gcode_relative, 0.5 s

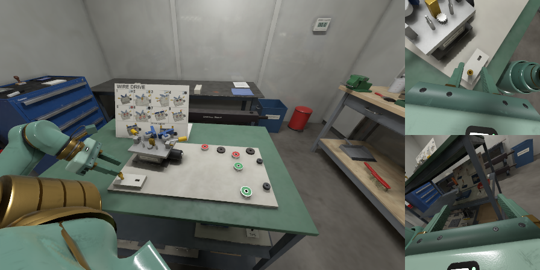R 304 -259 666, 60 79 -7, 76 -60 -26, 110. L 207 502 947, 52 -32 -79, -54 -84 -1, 38. Base. Head 40 36. Camera 159 56 1325, 62 52 -59, 64 -77 0

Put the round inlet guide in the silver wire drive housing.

T2 G91 G1 X-0.2 Y0.7 Z-30.6 A-0.3 B0.4 C0.5 S38.3
